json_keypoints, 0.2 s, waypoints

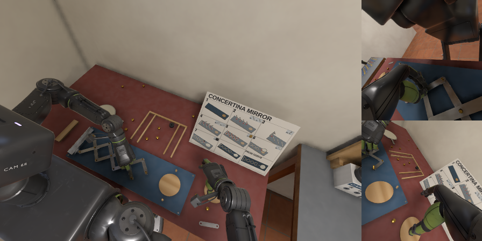R 288 -358 157, 0 1 -100, 82 57 1, 93, tips 15 -7 124, 23 99 126, 6 102 125, -10 40 66, -21 39 60. L 226 3 39, -1 -4 -100, 67 75 -4, 1, tips 15 -38 124, 23 -52 124, 6 -55 125, -10 -43 56, -22 -42 51. Base. Camera 77 -300 838, 52 18 -84, 41 -91 6
{"right": {"points": [287.2, -358.7, 276.9, 241.2, -390.1, 156.5, 333.9, -325.3, 157.3], "thumb": [15.4, -7.2, 124.1], "index": [23.1, 99.4, 126.3], "middle": [6.4, 102.4, 125.3], "ring": [-9.9, 40.4, 65.8], "little": [-21.3, 39.3, 59.6]}, "left": {"points": [228.0, 7.4, 159.1, 233.3, 10.5, 38.8, 219.6, -4.8, 39.6], "thumb": [15.3, -38.1, 123.6], "index": [23.0, -52.0, 124.4], "middle": [6.0, -55.4, 125.2], "ring": [-10.4, -42.7, 56.0], "little": [-22.1, -41.9, 50.7]}, "base": [0.0, 0.0, 0.000]}

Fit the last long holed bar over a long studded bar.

{"right": {"points": [262.5, -376.0, 263.6, 223.9, -399.0, 142.9, 303.2, -349.4, 144.4], "thumb": [15.4, 5.8, 124.1], "index": [23.3, 91.8, 125.0], "middle": [6.4, 90.4, 125.3], "little": [-21.1, 39.4, 59.7]}, "left": {"points": [227.9, 7.4, 158.9, 237.5, 15.2, 38.4, 215.3, -9.6, 39.6], "thumb": [15.3, -30.1, 124.6], "index": [24.0, -64.0, 125.4], "middle": [6.0, -64.4, 125.2], "ring": [-10.4, -40.7, 64.0], "little": [-21.1, -40.9, 55.7]}}
